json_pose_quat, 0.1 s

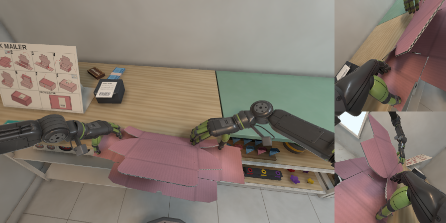R 424 -107 33, -12 32 -94, -14 93 33, 96, tips 20 -13 123, 20 102 125, 4 106 125, -13 106 121, -28 104 102. L 391 281 16, 1 -2 -100, -81 58 -2, 82, tips 15 2 124, 21 -96 125, 4 -94 125, -12 -96 122, -27 -96 107. Base. Head 7 48. Camera 93 8 571, 67 8 -74, 12 -99 0
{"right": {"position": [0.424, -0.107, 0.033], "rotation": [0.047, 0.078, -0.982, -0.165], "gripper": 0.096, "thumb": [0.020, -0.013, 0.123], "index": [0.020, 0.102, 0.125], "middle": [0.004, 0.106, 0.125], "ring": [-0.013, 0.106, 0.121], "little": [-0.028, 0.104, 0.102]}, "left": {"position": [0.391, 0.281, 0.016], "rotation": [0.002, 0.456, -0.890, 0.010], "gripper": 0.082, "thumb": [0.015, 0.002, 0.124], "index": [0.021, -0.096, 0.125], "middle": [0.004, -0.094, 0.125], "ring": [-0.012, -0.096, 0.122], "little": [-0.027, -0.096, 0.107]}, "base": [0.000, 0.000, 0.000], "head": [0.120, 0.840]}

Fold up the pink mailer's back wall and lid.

{"right": {"position": [0.420, -0.105, 0.014], "rotation": [0.039, 0.091, -0.984, -0.148], "thumb": [0.011, -0.014, 0.121], "index": [0.024, 0.096, 0.126], "ring": [-0.013, 0.107, 0.121], "little": [-0.028, 0.105, 0.102]}, "left": {"position": [0.389, 0.281, 0.003], "rotation": [0.006, 0.458, -0.889, 0.015], "gripper": 0.067, "thumb": [0.021, -0.011, 0.126], "middle": [0.004, -0.097, 0.125], "little": [-0.028, -0.096, 0.106]}}
